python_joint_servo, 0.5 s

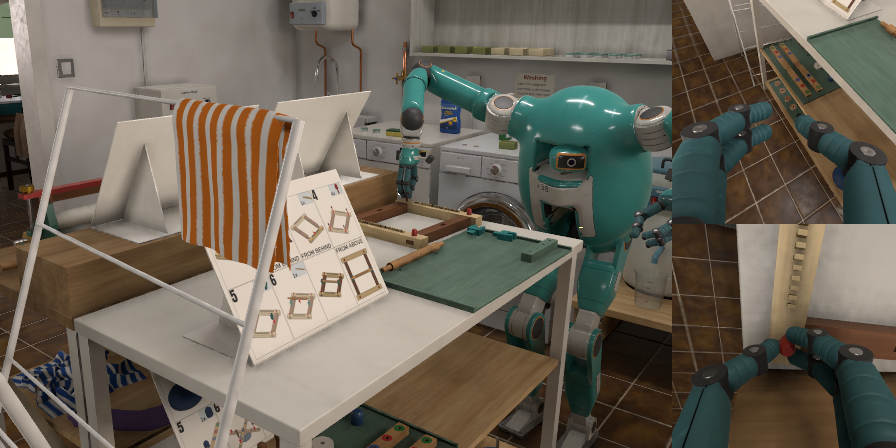R joints 79 117 -72 131 97 -63 25, 342 -409 58, 6 1 -100, 98 17 6, 5, tips 0 -12 145, 12 10 146, -12 10 146. L joints 85 100 -75 97 -55 23 -119, 622 396 152, 71 -38 -59, -48 -88 -1, 20, tips 0 19 145, 12 -18 146, -12 -18 146. Torso joints 420. Base. Camera 2057 804 577, -72 -64 -29, -66 75 0
right.servo_j([1.374, 2.050, -1.263, 2.292, 1.689, -1.106, 0.440])
right.gripper.move(0.005)
right.move_thumb(0.000, -0.012, 0.145)
right.move_index(0.012, 0.010, 0.146)
right.move_middle(-0.012, 0.010, 0.146)
left.servo_j([1.490, 1.750, -1.311, 1.689, -0.956, 0.409, -2.084])
left.gripper.move(0.020)
left.move_thumb(0.000, 0.019, 0.145)
left.move_index(0.012, -0.018, 0.146)
left.move_middle(-0.012, -0.018, 0.146)
torso.move(0.420)
base.move(0.000, 0.000, 0.000)

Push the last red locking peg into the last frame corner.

right.servo_j([1.357, 2.039, -1.276, 2.291, 1.664, -1.082, 0.450])
right.gripper.move(0.000)
right.move_thumb(0.000, -0.007, 0.143)
right.move_index(0.012, 0.005, 0.145)
right.move_middle(-0.012, 0.007, 0.145)
